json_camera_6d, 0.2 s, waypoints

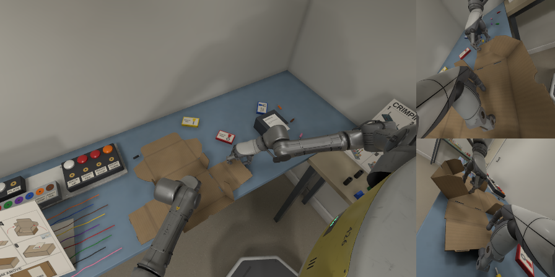R 129 115 1066, -23 60 77, -97 -11 -20, 30, tips 14 18 122, 16 81 124, 7 47 80, -11 43 71. L -67 240 963, -5 65 76, -52 63 -57, 41, tips 12 -10 131, 17 -87 132, 6 -47 80, -11 -44 71. Base. Camera 927, 2 -61 -79
{"right": {"position": [0.129, 0.115, 1.066], "rotation": [0.039, 0.792, -0.609, -0.973, -0.108, -0.202], "gripper": 0.030, "thumb": [0.014, 0.018, 0.122], "index": [0.016, 0.081, 0.124], "middle": [0.007, 0.047, 0.080], "ring": [-0.011, 0.043, 0.071]}, "left": {"position": [-0.067, 0.240, 0.963], "rotation": [0.850, 0.430, -0.305, -0.525, 0.629, -0.574], "gripper": 0.041, "thumb": [0.012, -0.010, 0.131], "index": [0.017, -0.087, 0.132], "middle": [0.006, -0.047, 0.080], "ring": [-0.011, -0.044, 0.071]}, "base": [0.000, 0.000, 0.000]}

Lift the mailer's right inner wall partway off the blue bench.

{"right": {"position": [0.114, 0.107, 1.039], "rotation": [0.038, 0.791, -0.611, -0.974, -0.109, -0.201], "gripper": 0.027, "thumb": [0.014, 0.021, 0.122], "index": [0.016, 0.081, 0.124], "middle": [0.007, 0.047, 0.081], "ring": [-0.011, 0.044, 0.071]}, "left": {"position": [-0.070, 0.256, 0.972], "rotation": [0.850, 0.426, -0.310, -0.521, 0.594, -0.613], "gripper": 0.042, "thumb": [0.012, -0.010, 0.131], "index": [0.018, -0.090, 0.134], "middle": [0.006, -0.047, 0.080], "ring": [-0.011, -0.044, 0.072]}, "base": [0.000, 0.000, 0.000]}
